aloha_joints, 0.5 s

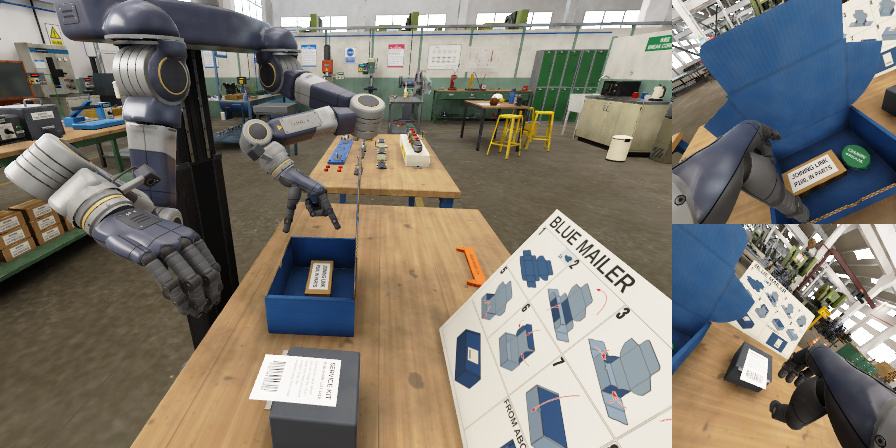R joints 88 16 -26 111 56 -91 -50, 377 -442 993, 32 0 -95, 94 13 32, 35, tips 15 22 124, 21 72 125, 5 72 125, -13 72 122, -27 74 109. L joints -10 70 -105 106 29 -109 145, 344 -82 943, 19 -21 -96, -91 -39 -9, 72, tips 15 12 123, 15 -106 124, 6 -44 75, -10 -40 68, -21 -39 62. Torso joints 638. Base. Camera 702 -684 1262, -40 82 -41, 90 44 0
[-0.179, 1.216, -1.829, 1.853, 0.510, -1.894, 2.529, 0.75, 0.015, 0.012, 0.123, 0.015, -0.106, 0.124, 0.006, -0.044, 0.075, -0.010, -0.040, 0.068, -0.021, -0.039, 0.062, 1.527, 0.280, -0.458, 1.935, 0.980, -1.584, -0.867, 0.36, 0.015, 0.022, 0.124, 0.021, 0.072, 0.125, 0.005, 0.072, 0.125, -0.013, 0.072, 0.122, -0.027, 0.074, 0.109, 0.638, 0.000, 0.000, 0.000]

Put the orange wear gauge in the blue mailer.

[0.075, 1.261, -2.156, 2.162, 0.343, -1.787, 2.530, 0.47, 0.016, -0.006, 0.120, 0.015, -0.085, 0.118, 0.006, -0.044, 0.075, -0.010, -0.041, 0.066, -0.021, -0.039, 0.060, 1.528, 0.280, -0.457, 1.933, 0.980, -1.584, -0.868, 0.36, 0.015, 0.022, 0.124, 0.021, 0.071, 0.125, 0.005, 0.073, 0.125, -0.013, 0.073, 0.122, -0.027, 0.074, 0.109, 0.638, 0.000, 0.000, 0.000]
